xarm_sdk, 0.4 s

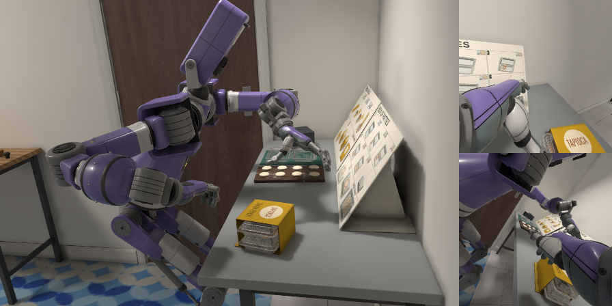R 178 -381 101, 16 31 -94, 41 84 35, 0, tips 64 96 80, 23 80 105, 5 84 112, -13 78 106. L 428 -232 165, -16 -65 -75, -97 23 0, 96, tips 15 36 106, 21 -129 107, 4 -130 108, -13 -131 105. Base. Camera 438 -1249 545, -18 94 -30, 98 16 -9
right.set_servo_cartesian([177.9, -380.5, 101.2, 159.8, 0.5, 153.9])
right.set_gripper_position(0)
right.move_thumb(64.4, 95.9, 80.0)
right.move_index(22.9, 80.4, 104.5)
right.move_middle(5.0, 84.3, 111.5)
right.move_ring(-13.4, 78.2, 106.1)
left.set_servo_cartesian([428.1, -232.1, 165.2, 179.9, -41.8, -103.4])
left.set_gripper_position(850)
left.move_thumb(15.2, 36.1, 106.4)
left.move_index(21.0, -129.5, 107.3)
left.move_middle(4.2, -130.3, 108.3)
left.move_ring(-12.7, -130.7, 104.6)
base.move(0.0, 0.0, 0.0)

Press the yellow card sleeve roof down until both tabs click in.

finish()
